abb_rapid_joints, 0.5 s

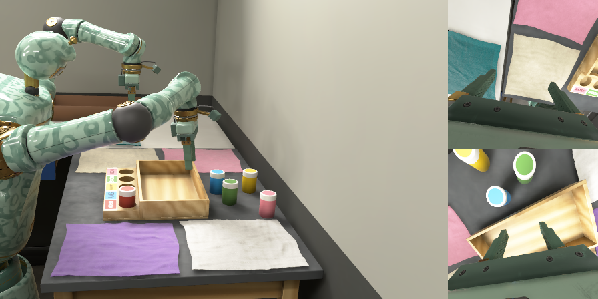R joints 131 18 -93 83 -117 114 -140, 613 -68 108, 12 -3 -99, -23 -97 0, 66. L joints 17 135 19 116 164 -96 61, 456 324 170, 0 0 -100, 0 -100 0, 110. Torso joints 111. Base. Camera 417 -1481 585, 19 94 -29, 98 -18 6
T_ROB_R: MoveAbsJ [130.6,17.8,-93.2,82.8,-117.4,114.4,-139.5], vmax, fine, tool0;
T_ROB_R: g_MoveTo 65.8;
T_ROB_L: MoveAbsJ [16.8,134.8,18.9,115.8,163.8,-95.9,60.6], vmax, fine, tool0;
T_ROB_L: g_MoveTo 110.0;
Set_torso [110.6];
Set_base [0.0,0.0,0.0];

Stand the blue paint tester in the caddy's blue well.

T_ROB_R: MoveAbsJ [128.2,2.4,-97.8,50.0,-115.8,112.4,-154.9], vmax, fine, tool0;
T_ROB_L: MoveAbsJ [16.8,134.7,18.9,115.8,163.9,-95.9,60.6], vmax, fine, tool0;
